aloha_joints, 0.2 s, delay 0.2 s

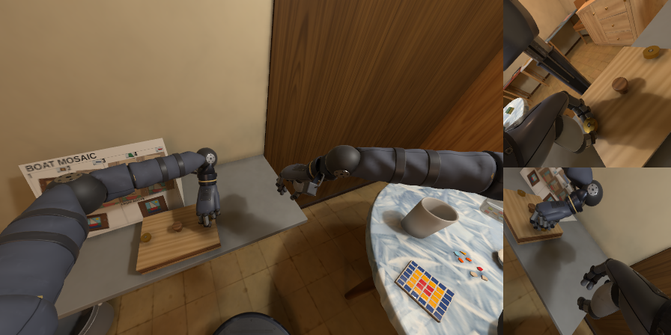R joints 101 53 -109 121 72 -44 30, 483 -124 175, 0 0 -100, 70 71 0, 21, tips 15 29 124, 24 64 125, 6 64 125, -10 40 66, -22 39 60. L joints 77 30 -94 79 110 -100 -128, 457 157 66, -1 -1 -100, 100 3 -1, 22, tips 15 -27 124, 24 -64 126, 6 -63 126, -10 -43 56, -22 -42 51. Torso joints 700. Base. Camera 132 0 617, 73 0 -68, -1 -100 0
[1.341, 0.515, -1.645, 1.381, 1.928, -1.748, -2.231, 0.23, 0.015, -0.027, 0.124, 0.024, -0.064, 0.126, 0.006, -0.063, 0.126, -0.010, -0.043, 0.056, -0.022, -0.042, 0.051, 1.761, 0.929, -1.901, 2.106, 1.265, -0.772, 0.522, 0.21, 0.015, 0.029, 0.124, 0.024, 0.064, 0.125, 0.006, 0.064, 0.125, -0.010, 0.040, 0.066, -0.022, 0.039, 0.060, 0.700, 0.000, 0.000, 0.000]

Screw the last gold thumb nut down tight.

[1.338, 0.519, -1.641, 1.384, 1.928, -1.749, -2.232, 0.07, 0.013, -0.036, 0.121, 0.023, -0.058, 0.124, 0.006, -0.057, 0.123, -0.010, -0.043, 0.056, -0.022, -0.042, 0.051, 1.761, 0.930, -1.902, 2.105, 1.266, -0.771, 0.520, 0.22, 0.015, 0.029, 0.124, 0.024, 0.065, 0.125, 0.006, 0.065, 0.125, -0.010, 0.040, 0.066, -0.021, 0.039, 0.060, 0.700, 0.000, 0.000, 0.000]
